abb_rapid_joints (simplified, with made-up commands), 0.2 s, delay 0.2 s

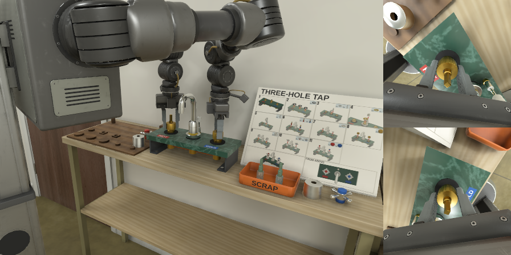R joints 96 12 -111 91 -70 6 26, 533 -104 107, 0 0 -100, -60 -80 0, 38. L joints 101 10 -117 107 -63 3 65, 464 88 105, 0 0 -100, 86 -51 0, 38. Torso joints 761. Base. Camera -148 -742 434, 62 72 -31, 76 -65 1
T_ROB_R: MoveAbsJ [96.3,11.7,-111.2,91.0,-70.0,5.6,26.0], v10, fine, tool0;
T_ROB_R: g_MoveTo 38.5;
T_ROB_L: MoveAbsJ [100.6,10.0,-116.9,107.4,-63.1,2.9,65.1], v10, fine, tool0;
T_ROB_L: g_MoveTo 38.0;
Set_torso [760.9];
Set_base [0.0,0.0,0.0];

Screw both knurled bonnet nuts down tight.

T_ROB_R: MoveAbsJ [96.2,11.7,-111.0,91.1,-69.9,5.5,81.0], v10, fine, tool0;
T_ROB_R: g_MoveTo 28.6;
T_ROB_L: MoveAbsJ [104.3,8.1,-122.6,107.9,-56.9,4.7,11.6], v150, fine, tool0;
T_ROB_L: g_MoveTo 0.1;
